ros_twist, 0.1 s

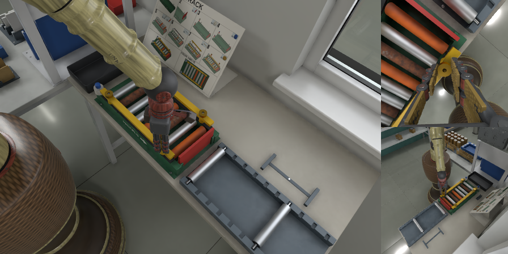R 397 -328 917, 0 0 -100, -88 -48 0, 28. Camera 58 -618 1694, 48 27 -84, 57 -82 6

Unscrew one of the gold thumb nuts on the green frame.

twist: {linear: {x: -0.004, y: 0.006, z: 0.005}, angular: {x: -0.01, y: 0.00, z: -1.97}}
gripper: {position: 0.042}
